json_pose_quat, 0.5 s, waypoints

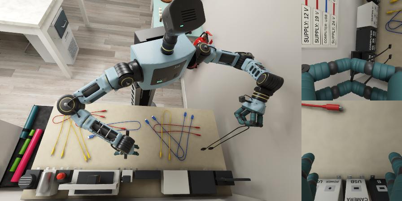R 362 -340 101, 0 0 -100, 43 90 0, 112, tips 19 -66 131, 19 66 131, -19 66 131, -19 -66 131. L 523 174 423, 51 -54 -67, -65 28 -71, 0, tips 19 3 110, 19 -6 111, -19 -5 109, -19 5 109. Base. Camera 473 -360 984, -36 30 -88, 43 89 13
{"right": {"position": [0.362, -0.340, 0.101], "rotation": [0.002, 0.220, 0.975, 0.000], "gripper": 0.112, "thumb": [0.019, -0.066, 0.131], "index": [0.019, 0.066, 0.131], "middle": [-0.019, 0.066, 0.131], "ring": [-0.019, -0.066, 0.131]}, "left": {"position": [0.523, 0.174, 0.423], "rotation": [0.092, -0.453, 0.793, -0.396], "gripper": 0.000, "thumb": [0.019, 0.003, 0.110], "index": [0.019, -0.006, 0.111], "middle": [-0.019, -0.005, 0.109], "ring": [-0.019, 0.005, 0.109]}, "base": [0.000, 0.000, 0.000]}

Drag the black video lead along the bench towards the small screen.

{"left": {"position": [0.578, 0.174, 0.382], "rotation": [0.088, -0.462, 0.799, -0.374], "thumb": [0.019, -0.006, 0.102], "index": [0.019, 0.009, 0.098], "middle": [-0.019, 0.008, 0.098], "ring": [-0.019, -0.007, 0.099]}}
